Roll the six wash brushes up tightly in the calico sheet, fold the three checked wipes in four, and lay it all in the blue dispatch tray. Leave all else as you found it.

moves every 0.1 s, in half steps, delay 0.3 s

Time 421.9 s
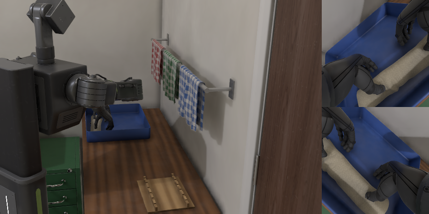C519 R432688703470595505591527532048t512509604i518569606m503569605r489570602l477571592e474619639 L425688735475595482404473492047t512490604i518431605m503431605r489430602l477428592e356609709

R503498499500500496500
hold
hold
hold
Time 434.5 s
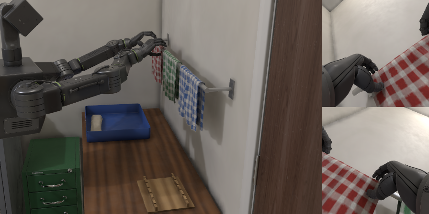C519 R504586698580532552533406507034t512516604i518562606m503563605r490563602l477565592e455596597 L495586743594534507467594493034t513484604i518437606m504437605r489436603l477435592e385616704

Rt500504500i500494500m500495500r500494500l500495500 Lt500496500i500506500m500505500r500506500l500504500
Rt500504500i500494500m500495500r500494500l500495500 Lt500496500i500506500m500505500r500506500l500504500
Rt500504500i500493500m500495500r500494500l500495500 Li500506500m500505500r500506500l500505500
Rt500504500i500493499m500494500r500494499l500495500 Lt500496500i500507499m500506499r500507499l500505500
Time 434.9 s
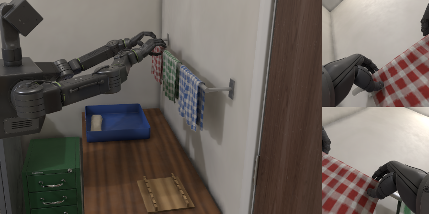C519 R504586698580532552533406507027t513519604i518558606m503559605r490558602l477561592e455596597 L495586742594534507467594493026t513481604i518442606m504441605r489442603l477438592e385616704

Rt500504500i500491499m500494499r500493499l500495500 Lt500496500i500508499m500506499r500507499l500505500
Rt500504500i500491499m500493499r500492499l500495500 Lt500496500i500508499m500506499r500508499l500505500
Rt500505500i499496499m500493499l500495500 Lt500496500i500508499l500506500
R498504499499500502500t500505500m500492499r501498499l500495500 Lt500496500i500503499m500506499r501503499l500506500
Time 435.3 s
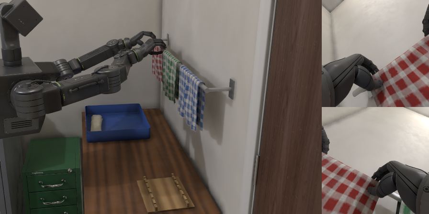C519 R504586698580532552533406507019t513523604i518554606m503555606r489554603l477555592e455596597 L494586742594534507467594493019t513477604i518446606m503445606r489446603l477444592e385616704

Rt500506499m500497498r501498498l500499500 Lt500496500m500507499l500506500
Rt500507499 Lt500495500m500502499l500506500
Rt500506498i500494498m500494497r500496499l500498499 Lt500494500l500506500
Rt501510497i500491498m500492498r500496499 Lt500493499l500506500
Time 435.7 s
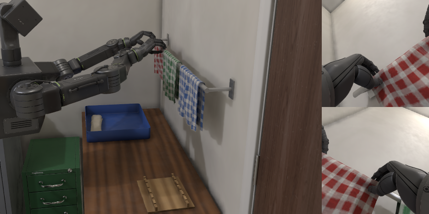C519 R504585698580532551533406507015t513525605i518553606m503553607r489554604l477550592e454596597 L494585742594533507467594493013t513473605i518448606m503447606r489447604l477451592e385616704

Rt501515495i500488497m501491497 Lt500496499i500505499l500502500
Rr501495498 Lt500491497i499508498m500505498l500496499
Lt500489496m500506498r500504498
Li499508498
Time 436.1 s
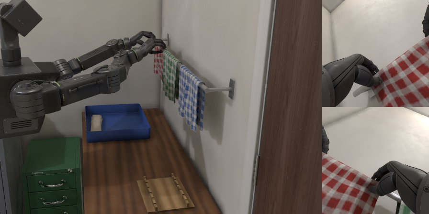C519 R504585698580532551533406507015t512526605i518553606m503554607r489554603l476551592e454596597 L494585742594533507467594493013t513472606i518447606m503445606r489446603l477458592e385616704

Rr500496499
Lr500503499
hold
hold
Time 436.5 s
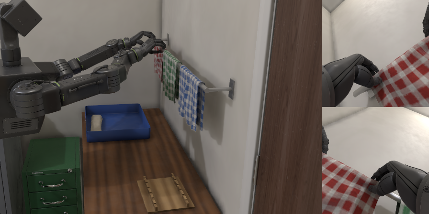C519 R504585698580532551533406507014t513527605i518552607m504553607r489554603l476550592e454596597 L494585742594533507467594493012t513471605i518447606m503446606r489447603l477454591e385616704

hold
hold
hold
hold
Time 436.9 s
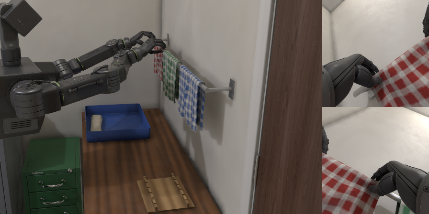C519 R504585698580532551533406507014t513527605i518552607m504553607r489554603l476550592e454596597 L494585742594533507467594493011t513471605i518447606m503446606r489447603l477454591e385616704

hold
hold
hold
hold
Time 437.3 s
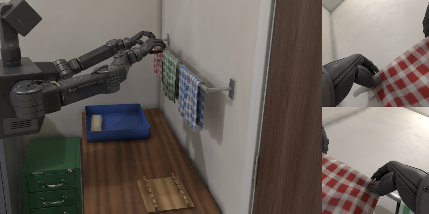C519 R504585698580532551533406507014t513527605i518552607m504553607r489554603l476550592e454596597 L494585742594533507467594493011t513471605i518447606m503446606r489447603l477454591e385616704

hold
hold
R499504497 L501504498
R496504498 L499504497
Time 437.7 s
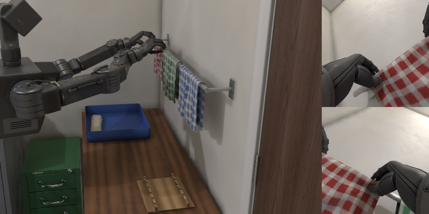C519 R504585698580532551533406507014t513527605i518552607m504553607r489554603l476550592e454596597 L494585742594533507467594493011t513471605i518448606m503446606r489447603l477454591e385616704

R495504497
R495504497t501510497i499492497m500492497l501499500 L497504496
R495504497t501508498 L496504498
R499506497 L496504498t501493498
R499508497t500505499 L499506497t501495499i500506498
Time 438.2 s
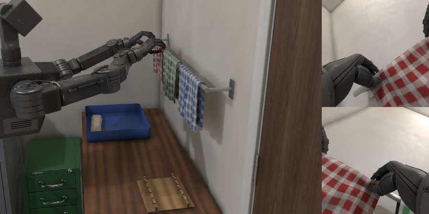C519 R503585698580532551533406507012t513528604i518552607m504554607r489554603l476550592e455596597 L494585742594533507467594493010t513470604i517448606m503446606r489447603l477454591e384616704

R499506497t500506498i499495499 L497504496t501495499i500507498m500504499
R497506496t500507497i499494498 L497504496t501494498r500501500
R497506496m500493498 L497504496t500493497i500507498m500504499l500501500
R497506496t501506498 L497502496m501504499
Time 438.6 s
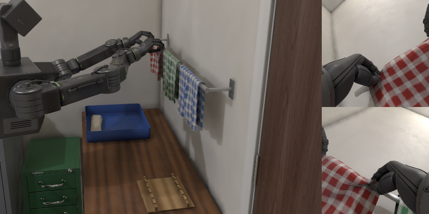C519 R502585697580532551533406507005t513533603i518548605m503552606r489553603l477549592e455596597 L493585742594533507467594493002t513464603i517450606m503448605r489449602l477454591e383616704

R495504496i500494498 L495502496r500501500
R493502497 L493500497
R491502496 L491498496m500503499
R491500496 L489494495t500492497r500501500
